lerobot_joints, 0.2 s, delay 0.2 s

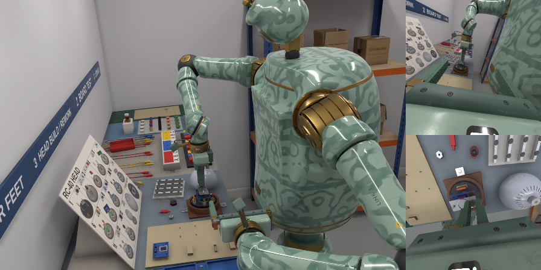R joints 103 44 -130 135 -134 73 -107, 302 -194 95, 2 0 -100, 3 -100 0, 13. L joints -21 60 -10 129 158 -60 93, 243 144 208, 2 -100 -1, -100 -2 0, 110. Torso joints 377. Base. Camera 380 923 718, -8 -92 -37, -99 11 -7
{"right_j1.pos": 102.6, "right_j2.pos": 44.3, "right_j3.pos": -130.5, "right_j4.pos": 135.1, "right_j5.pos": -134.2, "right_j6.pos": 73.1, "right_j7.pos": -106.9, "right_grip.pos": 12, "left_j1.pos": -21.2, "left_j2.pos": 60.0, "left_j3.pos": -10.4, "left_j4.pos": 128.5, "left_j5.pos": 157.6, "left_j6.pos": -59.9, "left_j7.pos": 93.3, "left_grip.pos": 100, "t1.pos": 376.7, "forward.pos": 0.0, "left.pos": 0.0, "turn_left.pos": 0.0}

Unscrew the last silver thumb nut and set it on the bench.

{"right_j1.pos": 108.4, "right_j2.pos": 40.5, "right_j3.pos": -137.3, "right_j4.pos": 135.1, "right_j5.pos": -131.2, "right_j6.pos": 65.9, "right_j7.pos": -153.9, "right_grip.pos": 7, "left_j1.pos": -21.2, "left_j2.pos": 60.1, "left_j3.pos": -10.3, "left_j4.pos": 128.7, "left_j5.pos": 157.6, "left_j6.pos": -59.8, "left_j7.pos": 93.4, "left_grip.pos": 100, "t1.pos": 375.7, "forward.pos": 0.0, "left.pos": 0.0, "turn_left.pos": 0.0}
